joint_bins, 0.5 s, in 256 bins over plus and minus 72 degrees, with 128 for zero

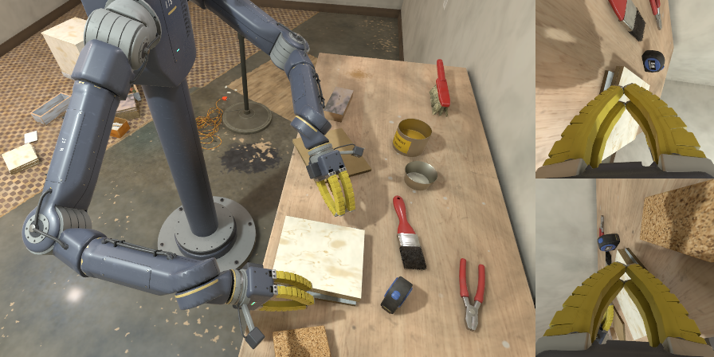R joints -19 56 27 96 102 -47 69, 528 -648 950, 86 20 -46, -46 -6 -89, 0. L joints 65 -17 -86 64 -158 49 -66, 607 -420 946, 44 -68 -59, 32 -50 81, 0. Camera 493 -934 1640, -10 65 -75, 99 14 -1

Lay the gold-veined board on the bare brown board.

131 128 120 127 120 130 130 0 124 125 127 120 128 122 127 0
